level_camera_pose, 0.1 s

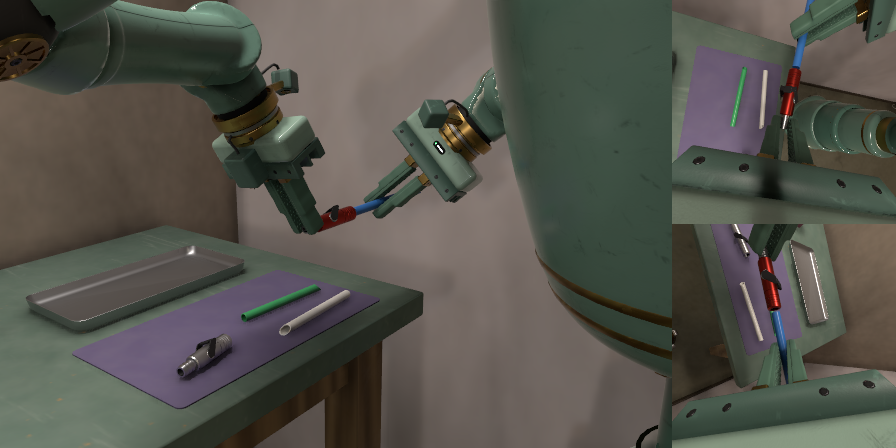R 54 200 796, -73 67 15, -55 -70 46, 10. L -35 195 697, 39 88 25, 74 -14 -66, 12. Camera 1175, 0 27 96, 100 0 0
R514550449427567515445430546010 L491549424539588525574486434012

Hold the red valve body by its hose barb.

R513550448427567515445430546001 L491549424539588525574486434000
